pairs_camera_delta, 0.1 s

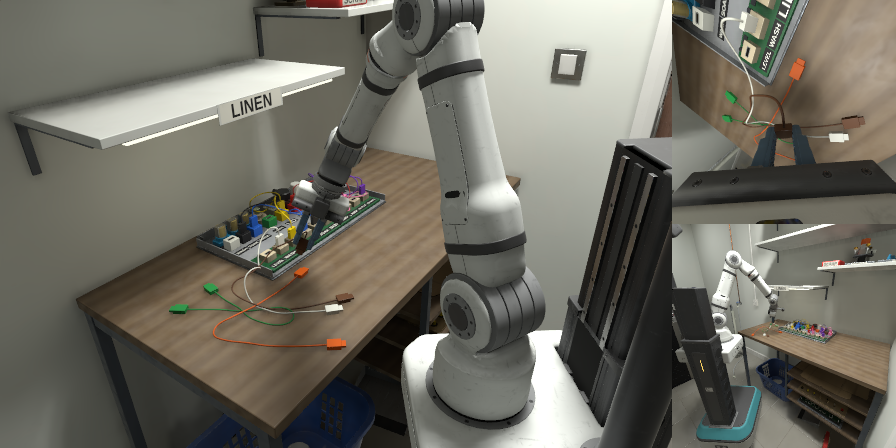R -69 36 1047, -39 85 34, 92 37 14, 21. Base. Camera 651, -4 -88 -47

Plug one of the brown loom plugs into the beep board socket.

position x=+39 y=-21 z=+13 rotation rx=+7.4 ry=-7.9 rz=+0.5 grip=-21 | base forward=+0 left=+0 turn_left=+0.0
